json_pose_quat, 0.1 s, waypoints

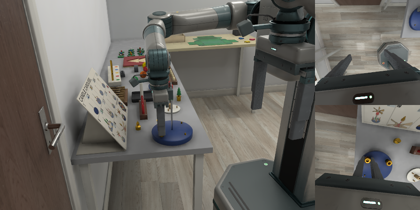R 586 76 53, -1 0 -100, -15 -99 0, 23. L 414 442 260, 0 0 -100, 0 -100 0, 128. Base. Camera 766 892 541, -18 -89 -42, -97 22 -4
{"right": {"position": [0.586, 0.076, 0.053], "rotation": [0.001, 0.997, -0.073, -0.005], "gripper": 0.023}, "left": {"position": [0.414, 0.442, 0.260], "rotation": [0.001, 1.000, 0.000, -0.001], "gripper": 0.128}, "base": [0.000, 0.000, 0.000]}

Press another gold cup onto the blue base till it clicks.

{"right": {"position": [0.586, 0.076, 0.050], "rotation": [-0.002, 0.997, -0.078, 0.001], "gripper": 0.000}, "left": {"position": [0.414, 0.441, 0.261], "rotation": [0.000, 1.000, 0.000, -0.001]}, "base": [0.001, 0.000, 0.000]}
